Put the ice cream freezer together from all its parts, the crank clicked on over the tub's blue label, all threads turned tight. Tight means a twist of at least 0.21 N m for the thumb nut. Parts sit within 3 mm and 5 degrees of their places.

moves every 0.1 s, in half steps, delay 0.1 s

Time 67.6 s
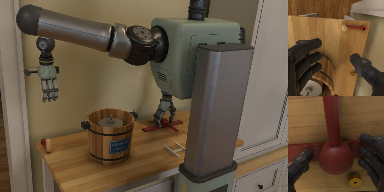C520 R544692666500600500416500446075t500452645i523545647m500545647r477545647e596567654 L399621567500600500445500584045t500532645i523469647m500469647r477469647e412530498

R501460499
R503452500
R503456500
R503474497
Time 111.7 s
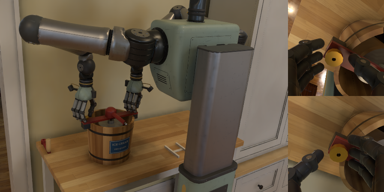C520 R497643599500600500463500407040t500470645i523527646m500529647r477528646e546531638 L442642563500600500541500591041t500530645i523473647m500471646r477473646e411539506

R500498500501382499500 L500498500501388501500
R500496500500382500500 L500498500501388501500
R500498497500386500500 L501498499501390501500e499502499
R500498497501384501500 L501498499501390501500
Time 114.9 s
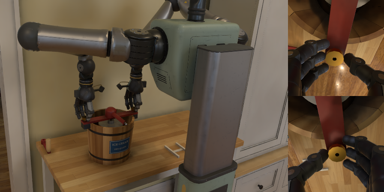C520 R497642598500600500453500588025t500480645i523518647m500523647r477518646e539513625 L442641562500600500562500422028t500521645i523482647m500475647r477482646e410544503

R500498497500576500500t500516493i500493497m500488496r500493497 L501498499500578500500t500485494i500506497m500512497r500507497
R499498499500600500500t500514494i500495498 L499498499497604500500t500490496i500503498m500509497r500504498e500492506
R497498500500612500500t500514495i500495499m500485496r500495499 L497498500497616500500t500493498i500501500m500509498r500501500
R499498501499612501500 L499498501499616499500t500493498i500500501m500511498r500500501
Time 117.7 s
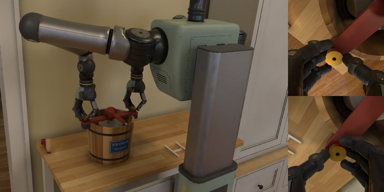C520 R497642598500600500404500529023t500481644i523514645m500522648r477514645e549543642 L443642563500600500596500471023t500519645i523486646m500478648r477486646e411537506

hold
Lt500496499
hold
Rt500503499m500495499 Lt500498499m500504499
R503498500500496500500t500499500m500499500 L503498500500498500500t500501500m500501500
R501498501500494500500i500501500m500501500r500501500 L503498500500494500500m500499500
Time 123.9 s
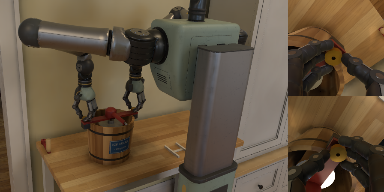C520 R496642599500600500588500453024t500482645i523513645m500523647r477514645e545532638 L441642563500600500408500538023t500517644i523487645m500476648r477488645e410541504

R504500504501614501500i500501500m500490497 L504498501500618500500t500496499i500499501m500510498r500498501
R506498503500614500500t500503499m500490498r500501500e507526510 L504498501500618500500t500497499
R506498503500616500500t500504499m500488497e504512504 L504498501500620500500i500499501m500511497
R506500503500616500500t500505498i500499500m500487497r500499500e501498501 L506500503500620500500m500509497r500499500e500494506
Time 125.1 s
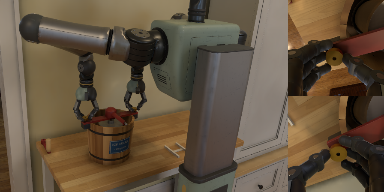C520 R498642598500600500400500492024t500482644i523514645m500523648r477514645e548540641 L442642563500600500600500509023t500519645i523486646m500478648r477486646e411538506

R503500500500560500500e502510504 L504498498499562499500m500510497
R504498501500532500500 L504498498500532500500t500496499m500509498r500499500
L504498498500510500500t500498499i500498500m500507498r500498500
R504500501 Lt500499500
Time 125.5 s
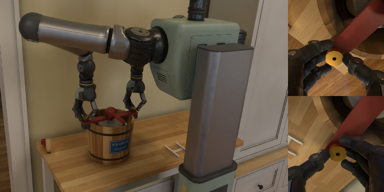C520 R497643598500600500405500531023t500482645i523514645m500523647r477515645e548543642 L442642562500600500595500470023t500519645i523486646m500478648r477486646e411537506

Lm500508498
Rt500504499m500491498 Lm500506498
R504498501501496501500t500501500m500497500 L503498500500498500500t500499500i500501500m500502500
R504498501501494501500t500499500m500501500 L503498500500496500500t500500499i500501500m500499500
R503500503500494500500i500501500r500501500 L503498500500494500500t500501500i500499500
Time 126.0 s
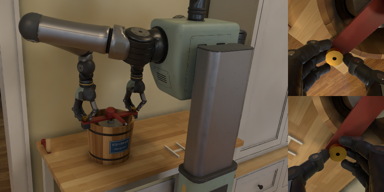C520 R497642598500600500405500530025t500481645i523514645m500523648r477515645e548543642 L442642563500600500596500471025t500520645i523485646m500477648r477484646e411537506

R501500501500492500500t500499500i500502500m500501500r500502500 L503500500500492500500m500499500r500499500
R503498500500478500500t500499500i500502500m500501500r500502500 L501500501500480500500t500501500i500498500m500499500r500498500
R501498499500460500500t500497500i500504500m500503500r500504500 L501498501501462501500t500503500i500497500m500497500r500496500
R501498499500430500500t500493500i500509501m500506500r500508501 L503498500501432501500t500507500i500492500m500494499r500492500
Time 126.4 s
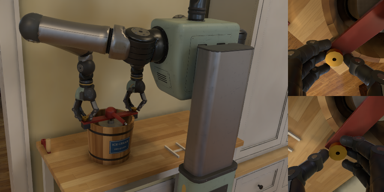C520 R498643599500600500402500518028t500480645i523516645m500525648r477516645e548542642 L442642563501600500598499483028t500521645i523483646m500475648r477483646e411537506

R501498501500400500500t500491500i500511501m500506499r500510501e495474493 L503498500501406501500t500510500i500490501r500490501e502502507
R503500503500388500500m500503499r500508501 L501498501501394501500t500507500m500498499
R501498501500386500500m500500499 L501496501501390501500i500495501
R501498501501384501500i500503500m500498500r500503500e493470490 L501498501501388501500t500501500m500501500
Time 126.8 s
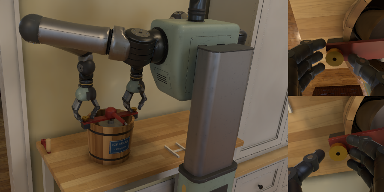C520 R497643599500600500415500447041t500472645i523526646m500530647r477526646e547538641 L442642563500600500586500551041t500529645i523474646m500471647r477474646e411538506

R500498500501386501500m500498500 L501500501501392501500r500499500
R500498500500386500500r500501500e490468485 L501498501501392501500i500499500r500499500e500502503
R500500500501382499500 L500498500500388500500
R501498499500384500500 L500498500500388500500
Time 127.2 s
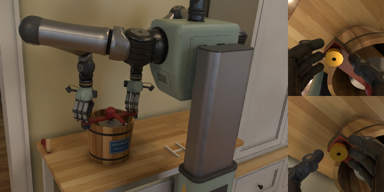C520 R497643599500600500486500401040t500470645i523528646m500528647r477528646e546531638 L442642563500600500521500598040t500530645i523473647m500472647r477473647e411539506

R501498499500386500500e489472482 L499498499501390501500e499504499
R501498499500384500500 L500498500501390501500
R500498497501382501500 L501498499501390501500
R500500497501386501500e485470475 L501498496501392501500e499504499
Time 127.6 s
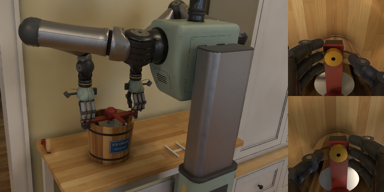C520 R496643599500600500567500425040t500470645i523528646m500528647r477528646e543524634 L441642563500600500442500581040t500530645i523472647m500472647r477472647e410541505

R501500496501384499500 L501498496501388501500
R503498497501386499500 L503498497501390501500
R503498497500384500500 L503498497501390501500e500504500
R503498497500386500500e495486487 L503498497501392501500
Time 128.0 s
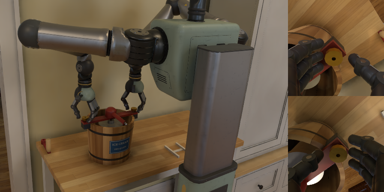C520 R496643599500600500600500503040t500470645i523528646m500528647r477528646e540518629 L441642563500600500401500511040t500530645i523472647m500472647r477472647e410542504

R506498497500386500500 L504498498501390501500
R506500497500386500500e499500499 L506498497500390500500
R506498497500386500500 L506498497501392501500
R506498497500386500500e500502503 L506498497501390501500e500502500
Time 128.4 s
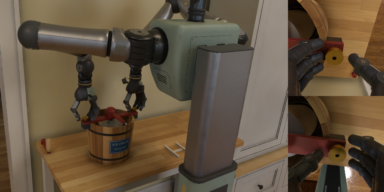C520 R496643598500600500562500578040t500470645i523528646m500528647r477528646e539515626 L441642562500600500425500434040t500530645i523472647m500472647r477472647e410543503

R507498498500386500500 L506498497501390501500
R506500500500384500500e502502504 L504498498501388501500
R504498501501390501500e500502500 L506498500501392501500
R504498501500412500500 L506498500503392500500
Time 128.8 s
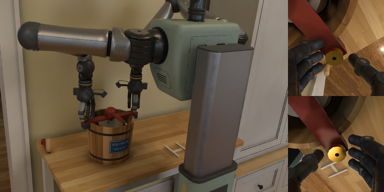C520 R497643598500600500481500598040t500470645i523528646m500528647r477528646e539514626 L441642562500600500498500400040t500530645i523472647m500472647r477472647e410544503

R506498500500438500500 L506498500503394500500e500502497
R503498497500468500500 L506498500501414501500
R503500500 L504498501500440500500
L504498501500470500500
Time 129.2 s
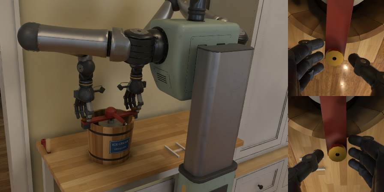C520 R497643598500600500445500583040t500470645i523528646m500528647r477528646e538513624 L442642562500600500563500422040t500530645i523472647m500472647r477472647e410544503

hold
hold
L504498498500500500500
hold
L501498499
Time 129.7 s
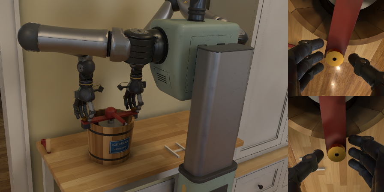C520 R497643598500600500445500583040t500470645i523528646m500528647r477528646e538513624 L442642562500600500569500428040t500530645i523472647m500472647r477472647e410545503

Rt500502500i500499500m500498500r500499500 Lt500498500i500502500m500502500r500502500
R504498498500502500500t500505500i500495500m500494500r500495500 L503498500500502500500t500494500i500506500m500506500r500505500
R503498497500504500500t500509500i500492500m500491500r500492500 L504498498500504500500t500491500i500509500m500509500r500508500
R503498497500504500500t500507500i500490500m500495500r500490500 L504498498500506500500t500495500i500505500m500506500r500505500
